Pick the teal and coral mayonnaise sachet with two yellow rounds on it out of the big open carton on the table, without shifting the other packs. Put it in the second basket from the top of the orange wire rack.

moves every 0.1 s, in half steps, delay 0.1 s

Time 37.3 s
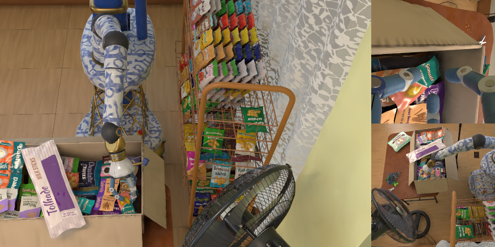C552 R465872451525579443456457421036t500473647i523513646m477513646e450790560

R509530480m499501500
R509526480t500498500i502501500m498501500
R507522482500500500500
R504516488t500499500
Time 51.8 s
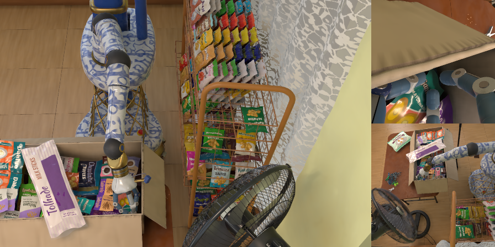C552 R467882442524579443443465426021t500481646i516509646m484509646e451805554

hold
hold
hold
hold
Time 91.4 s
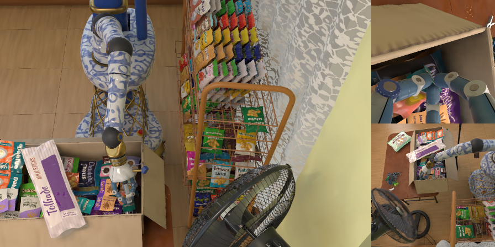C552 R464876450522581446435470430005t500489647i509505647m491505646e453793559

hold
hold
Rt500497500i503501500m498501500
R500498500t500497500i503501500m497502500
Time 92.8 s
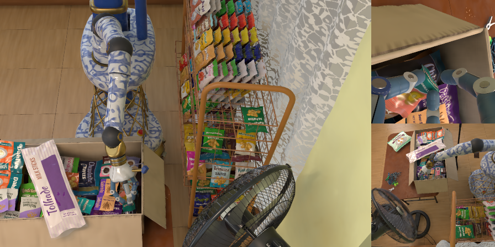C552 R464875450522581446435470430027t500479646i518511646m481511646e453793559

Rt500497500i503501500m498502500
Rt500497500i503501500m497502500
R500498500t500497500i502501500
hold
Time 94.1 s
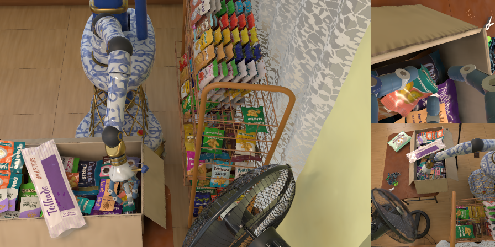C552 R464874450522581446435470430045t500469647i527515647m473516647e453793559

Ri503502500m498501500
R500498500m498501500
Rt500499500
R500498500
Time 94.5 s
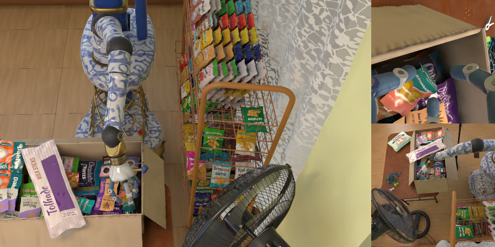C552 R464874450522581446435470430051t500467647i529517647m471517647e453793559

hold
hold
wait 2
R502500498498496498500t500497500i502501500m498501500
R502500494498494498500
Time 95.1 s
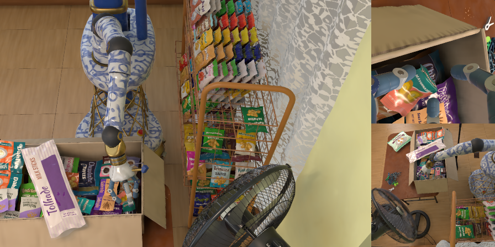C552 R464874450522581446435470430052t500466647i530517647m471517647e453793559

R500502492498492498500t500495500i504502500m496502500
R502504492498492500500t500497500
R504508492498494500500
R502510490498496498500m499501500
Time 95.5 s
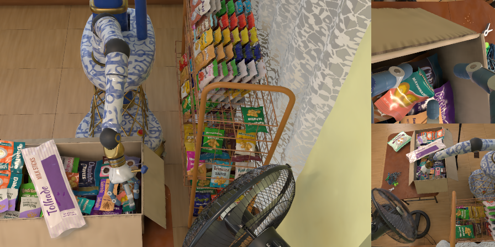C552 R465875448526580446439470427061t500461647i533519647m467519647e450794558

R500512490498496498500
R502510492496496498500
R504510496498496500500
R502506496
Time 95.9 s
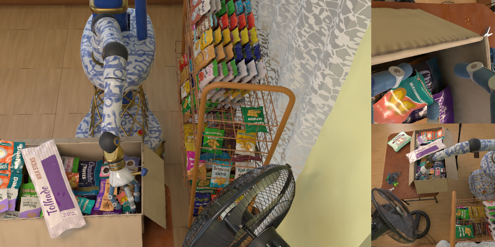C552 R466877446528579445441469425061t500461647i534519647m467519647e448797556

R500502496500500500500
R500500498
hold
hold
hold
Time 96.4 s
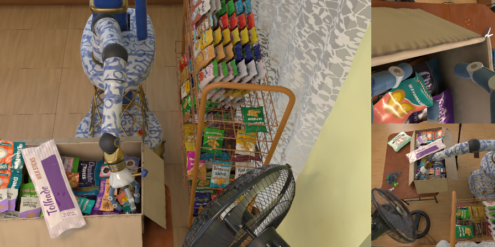C552 R466878445528579445441469425062t500461647i534519647m467519647e448798555

Rt500505500i495498500m504497500
hold
Rt500505500i495497500m504497500
Rt500505500i496497500m505497500
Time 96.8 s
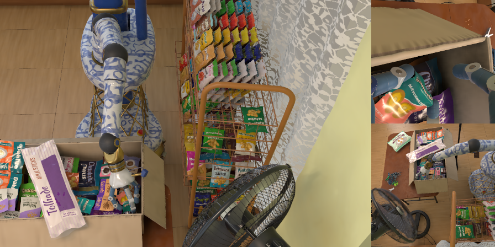C552 R466878445528579445441469425055t500465647i531518647m469518647e448798555

Rt500505500i496497500
Rt500505500i496497500m505497500
Rt500505500i495497500m505497500
Rt500506500i495498500m505497500
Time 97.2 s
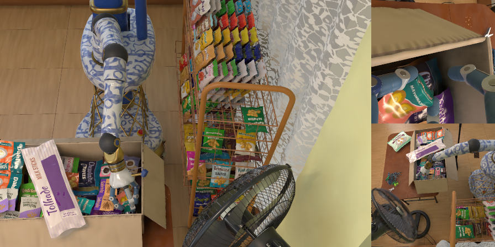C552 R466878445528579445441469425045t500470647i526515647m473516647e448798555

Rt500506500i495498500m506496500
Rt500506499i495497500m506496499
Rt500507499i496497500m506496499
Ri495497500m506496499
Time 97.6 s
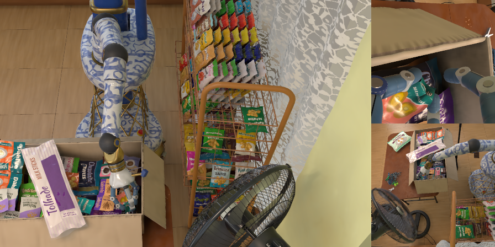C552 R466878445528579445441469425033t500475647i520512647m478514648e448798555

Rt500505500i495497500m506496499
Rt500505500i495497500m505496499
Rt500505500i495497500m505496500
Rt500506500i495497500m505497500
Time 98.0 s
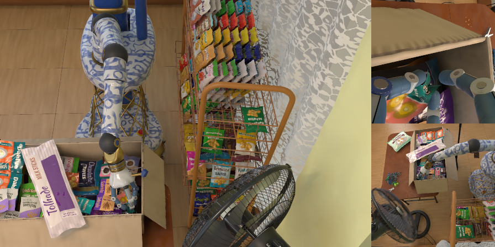C552 R466878445528579445441469425019t500482647i514508647m484510647e448798555

Rt500506500i495497500m505497500
Rt500506499i495497499m506496499
Rt500506499i495497499m506497499
Rt500505500i495497500m505497500
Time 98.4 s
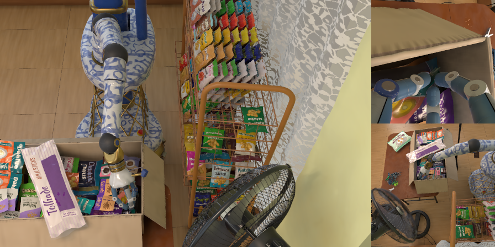C552 R466878445528579445441469425008t500488647i509505647m488507647e448798555

Rt500505500i496498500m505497500
Rt500505500i495497500m505497500
Rt500507499i494497499m506495499
Rt500508498m507494498
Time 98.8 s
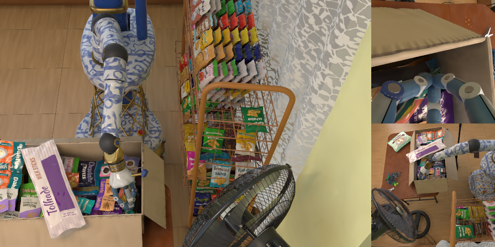C552 R466878445528579445441469425001t500491648i506503648m492506648e448798555

Rt500507497i494497497m507493496
Rt500511494i489494493m511490492
Rt500514493i488491492m513490491
hold
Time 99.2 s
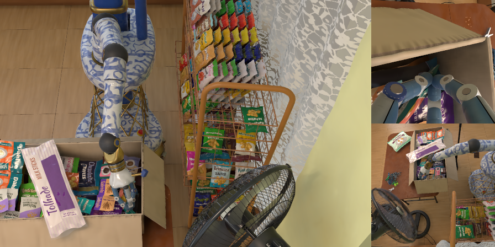C552 R466878445528579445441469425000t500490649i504504648m493506649e448798555

hold
hold
Rm515490491
hold
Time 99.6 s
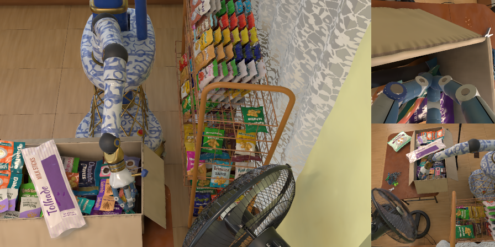C552 R466878445528579445441469425000t500492649i502502647m492506650e448798555

hold
hold
hold
hold
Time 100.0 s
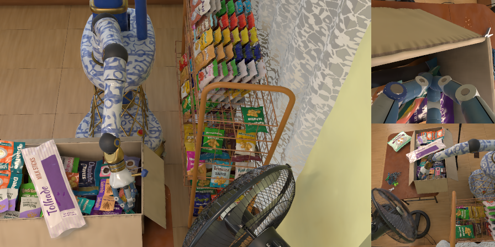C552 R466878445528579445441469425000t500492649i501502647m492506650e448798555

hold
hold
hold
hold
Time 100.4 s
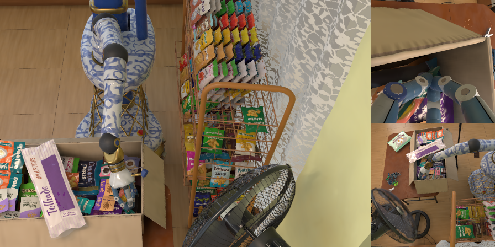C552 R466878445528579445441469425000t500492649i501502647m492506650e448798555

hold
hold
hold
hold
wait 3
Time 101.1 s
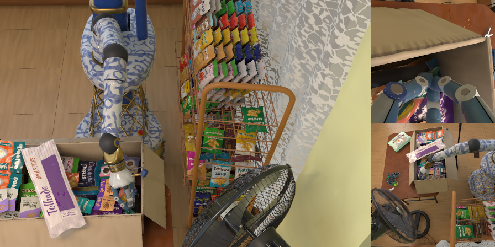C552 R466878445528579445441469425000t500492649i501502646m491506650e448798555

hold
hold
hold
hold
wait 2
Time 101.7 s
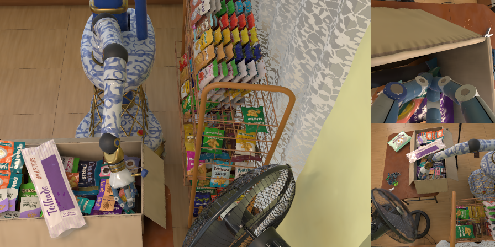C552 R466878445528579445441469425000t500492649i501502646m491506650e448798555

hold
hold
hold
hold
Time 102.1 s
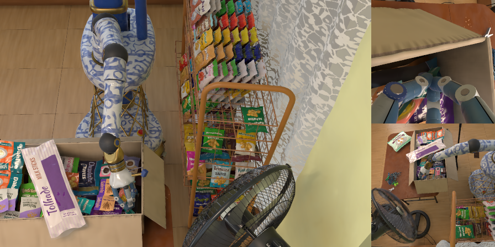C552 R466878445528579445441469425000t500492649i500502646m491506650e448798555

hold
hold
hold
hold
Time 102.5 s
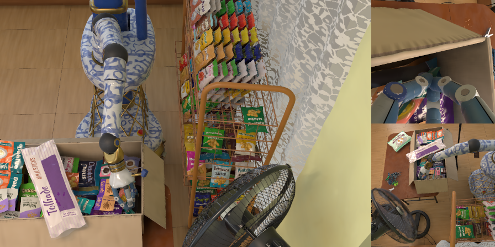C552 R466878445528579445441469425000t500492649i500502646m491506650e448798555

hold
hold
hold
hold
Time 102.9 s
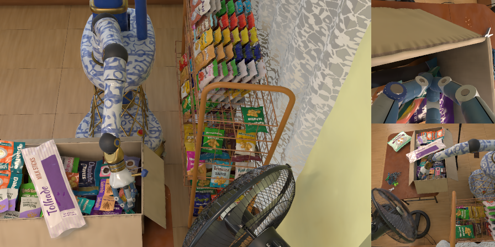C552 R466878445528579445441469425000t500492649i500503646m491505650e448798555

hold
hold
hold
hold
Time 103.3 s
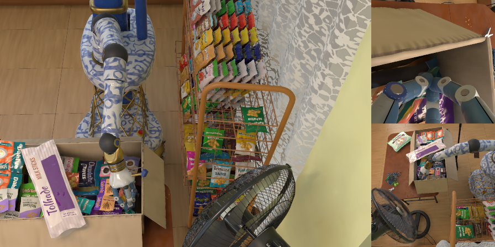C552 R466878445528579445441469425000t500492649i500502646m490505650e448798555

hold
hold
hold
hold
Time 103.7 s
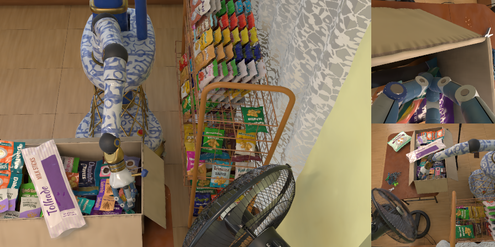C552 R466878445528579445441469425000t500492649i500502646m490505650e448798555

hold
hold
hold
hold
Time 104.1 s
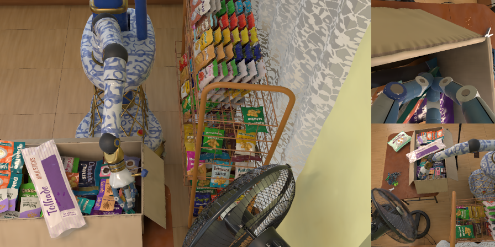C552 R466878445528579445441469425000t500492649i501505647m490506650e448798555

hold
hold
hold
hold
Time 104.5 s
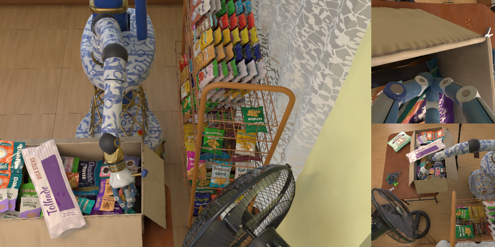C552 R466878445528579445441469425000t500491649i499504646m489504650e448798555

hold
hold
hold
hold
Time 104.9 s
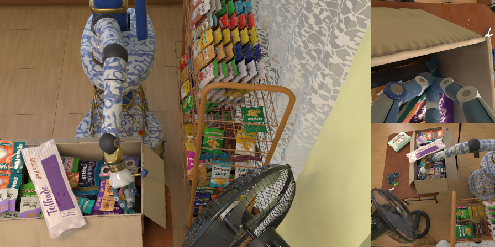C552 R466878445528579445441469425001t500492649i501505648m490505650e448798555

hold
hold
hold
R500486502
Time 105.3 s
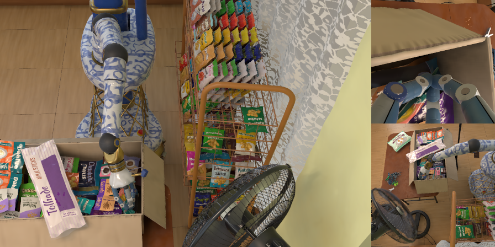C552 R466878445528579445441469425000t500492649i503503648m490506650e448798555

R500472504
R498466506
R498466506
R496456508
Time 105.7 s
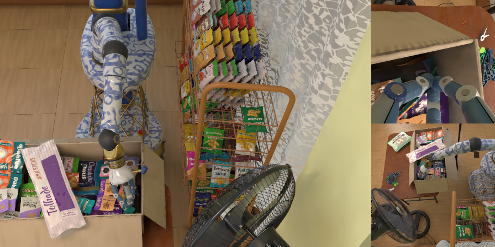C552 R466873446528579445441469425000t500493649i502503648m490506650e449795556

R494446512
R492436516e505460522
R491432518e507458526
R491434518
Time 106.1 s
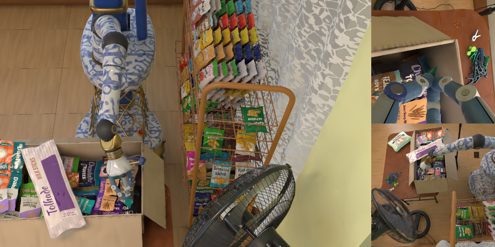C552 R464861449528578445441469425000t500493649i501503647m490506650e449788560

R492446516
R496468510
hold
R500498498
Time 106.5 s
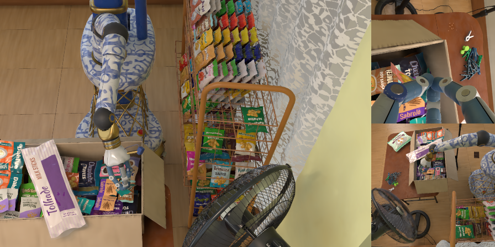C552 R463852452528579445441469425000t500492649i500504647m490505650e449781564

hold
hold
hold
hold
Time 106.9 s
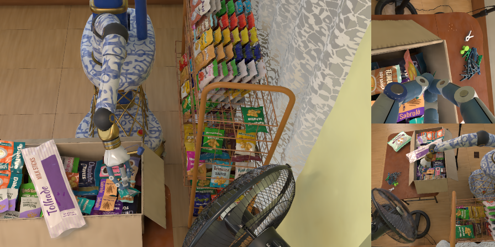C552 R463851451528579445441469425001t500492649i496502645m487503651e449781564

hold
hold
hold
hold
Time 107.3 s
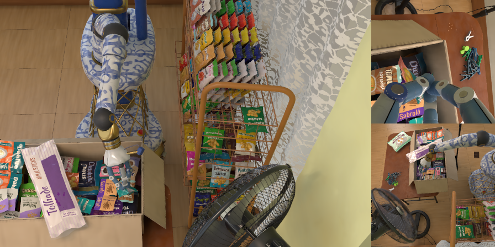C552 R463851452528579445441469425002t500493649i495502644m486503651e449781564

hold
hold
hold
hold
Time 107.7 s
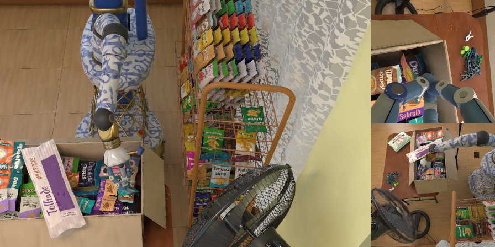C552 R463851452528579445441469425002t500493649i495502644m486503651e449781564

hold
hold
hold
hold
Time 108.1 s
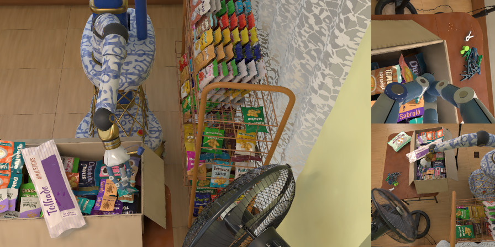C552 R463851452528579445441469425002t500493649i495502644m486503651e449781564

hold
hold
hold
hold
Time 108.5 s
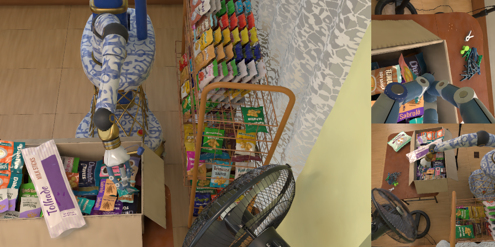C552 R463851452528579445441469425002t500493649i495502644m486503651e449781564

hold
hold
hold
hold
